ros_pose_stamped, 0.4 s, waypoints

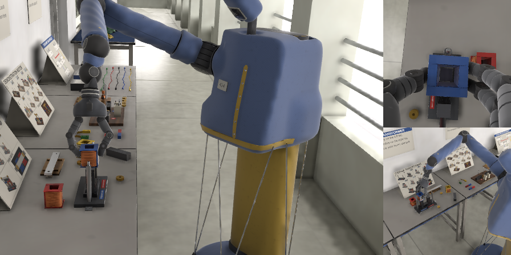R 831 -13 177, 23 32 -92, 81 -58 0, 51, tips 0 -37 176, 15 37 177, -15 37 178. Base. Camera 1590 1278 780, -65 -69 -33, -74 68 4
pose: {position: {x: 0.8313, y: -0.0132, z: 0.1769}, orientation: {x: -0.871, y: -0.447, z: -0.182, w: 0.092}}
gripper: {position: 0.0515}
thumb: {thumb_x: 0.0000, thumb_y: -0.0369, thumb_z: 0.1757}
index: {index_x: 0.0152, index_y: 0.0372, index_z: 0.1774}
middle: {middle_x: -0.0152, middle_y: 0.0370, middle_z: 0.1776}
base: {forward: 0.0000, left: 0.0000, turn_left: 0.000}

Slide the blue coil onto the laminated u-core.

pose: {position: {x: 0.8289, y: -0.0135, z: 0.1450}, orientation: {x: -0.872, y: -0.442, z: -0.185, w: 0.095}}
gripper: {position: 0.0366}
thumb: {thumb_x: 0.0000, thumb_y: -0.0074, thumb_z: 0.1659}
index: {index_x: 0.0152, index_y: 0.0133, index_z: 0.1714}
middle: {middle_x: -0.0152, middle_y: 0.0130, middle_z: 0.1716}
base: {forward: 0.0002, left: -0.0001, turn_left: 0.000}
